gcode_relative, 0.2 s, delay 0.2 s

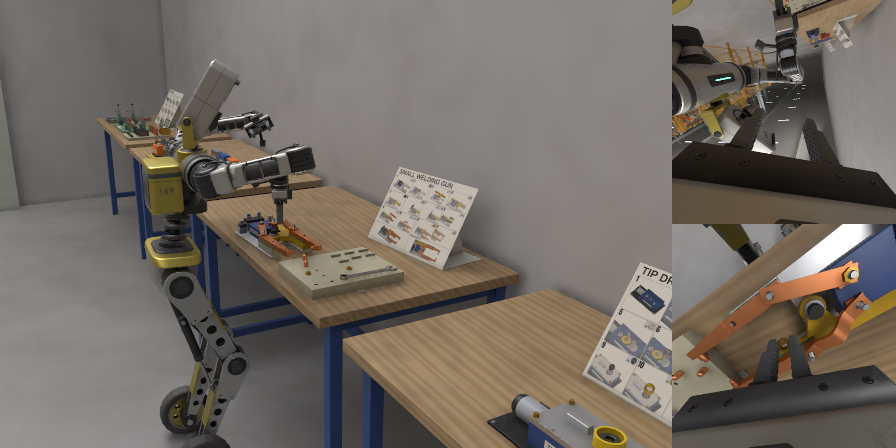R 327 -74 969, 0 0 -100, 23 97 0, 16. L 354 216 1244, -20 -98 -6, 88 -21 43, 56. Base. Camera -375 -2223 1664, 38 88 -30, 92 -39 0

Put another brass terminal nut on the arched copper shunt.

T1 G91 G1 X3.1 Y30.5 Z0.2 A0.1 B0.0 C14.2 S0.1
